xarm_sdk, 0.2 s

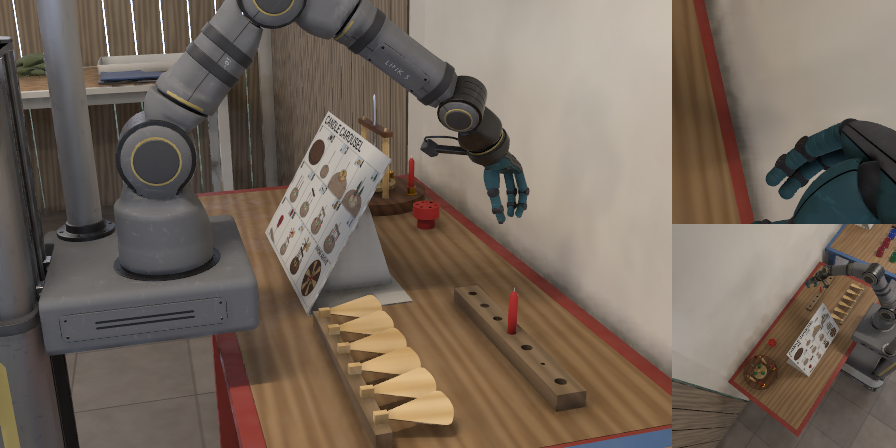R 592 13 192, 9 -15 -98, 85 53 0, 26, tips 13 20 105, 20 59 105, 6 59 105. Base. Camera 58 -1054 594, 22 92 -34, 97 -24 -2
arm.set_servo_cartesian([592.0, 12.6, 192.3, -179.9, 10.3, 122.3])
arm.set_gripper_position(279)
arm.move_thumb(12.6, 19.9, 104.7)
arm.move_index(20.3, 58.7, 105.5)
arm.move_middle(5.7, 59.2, 105.3)
base.move(0.0, 0.0, 0.0)

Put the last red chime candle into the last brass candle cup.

arm.set_servo_cartesian([577.8, -20.9, 182.2, -179.7, 13.1, 112.9])
arm.set_gripper_position(281)
arm.move_thumb(12.7, 19.7, 104.7)
arm.move_index(20.3, 58.8, 105.4)
arm.move_middle(5.6, 59.2, 105.2)
base.move(0.0, -0.2, 0.0)
